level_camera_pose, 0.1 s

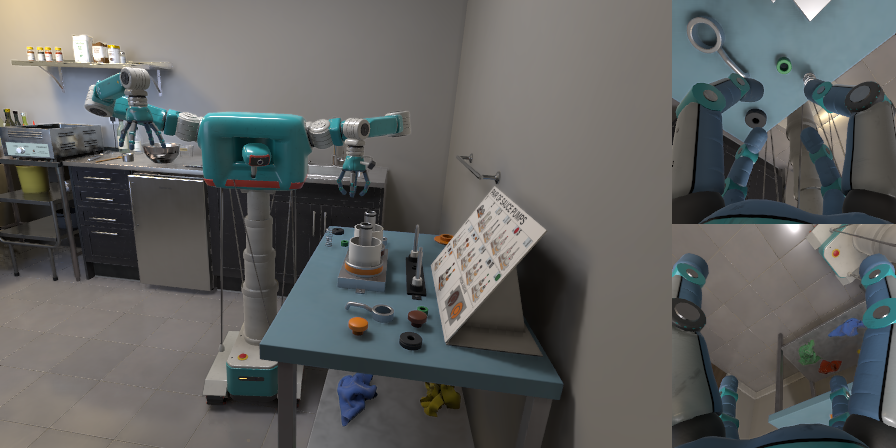R -664 161 1373, 0 100 0, 100 0 -1, 126, tips 0 -73 123, 72 0 123, 0 72 123, -72 0 123. L 71 291 1332, 0 100 0, -14 0 -99, 46, tips 0 29 123, 29 0 123, 0 -30 123, -29 0 123. Base. Camera 500, 1 29 96, 100 -4 0
R334540593500600500600500499126t500500500i500500500m500500500r500500500 L518573583500600500486500401046t500500500i500500500m500500500r500500500 B500500500

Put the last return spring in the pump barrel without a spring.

L511580585500600500486500401075t500515500i515500500m500485500r485500500
